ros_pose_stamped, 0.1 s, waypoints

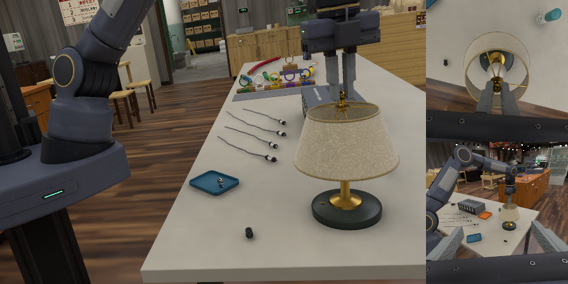R 366 -60 1186, 6 98 -17, 100 -6 5, 110. L 499 522 990, 1 0 -100, 46 89 1, 12. Camera 916 58 1141, -84 43 -33, 49 86 -15
right_pose: {position: {x: 0.3663, y: -0.0604, z: 1.1863}, orientation: {x: -0.544, y: -0.536, z: -0.482, w: 0.430}}
right_gripper: {position: 0.1100}
left_pose: {position: {x: 0.4995, y: 0.5218, z: 0.9903}, orientation: {x: 0.239, y: 0.971, z: 0.002, w: 0.003}}
left_gripper: {position: 0.0124}

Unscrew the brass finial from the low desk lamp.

right_pose: {position: {x: 0.3656, y: -0.0602, z: 1.1864}, orientation: {x: -0.543, y: -0.536, z: -0.483, w: 0.430}}
left_pose: {position: {x: 0.4977, y: 0.5223, z: 0.9900}, orientation: {x: -0.215, y: 0.977, z: 0.001, w: -0.002}}
left_gripper: {position: 0.0003}
